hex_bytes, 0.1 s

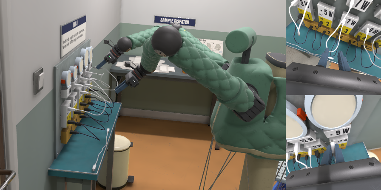R -223 531 1984, -70 71 3, 6 1 100, 12. L -88 582 1724, -73 68 -6, -9 -1 100, 28. Base. Camera 1591, 3 33 94, 100 -8 0

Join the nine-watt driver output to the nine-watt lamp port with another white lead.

800800800800800800FFF7EA6CB8968737F6791BF1800800800
